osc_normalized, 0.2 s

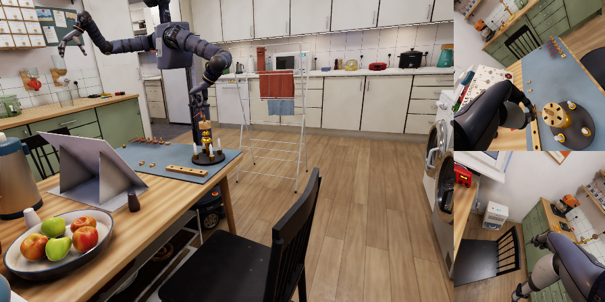R 608 -58 1314, 0 0 -100, 100 1 0, 96, tips 15 -12 123, 21 106 124, 4 106 125, -13 107 122, -28 104 102. L 175 668 1027, 0 0 -100, -70 71 0, 0, tips 15 -40 124, 16 -56 125, 7 -45 63, -10 -43 56, -22 -42 51. Base. Camera 681 1790 1270, -46 -82 -35, -86 51 -7

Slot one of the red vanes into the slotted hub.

[0.000, 0.000, 0.000, 0.000, 0.000, 0.000, -1.00, 0.000, 0.000, 0.000, 0.000, 0.000, 0.000, 0.000, 0.000, 0.000, 0.000, 0.000, 0.000, 0.000, 0.000, 0.000, 0.002, 0.009, -0.094, 0.000, 0.000, 0.000, 1.00, 0.000, 0.000, 0.000, 0.000, 0.000, 0.000, 0.000, 0.000, 0.000, 0.000, 0.000, 0.000, 0.000, 0.000, 0.000, 0.000, 0.000, 0.000]
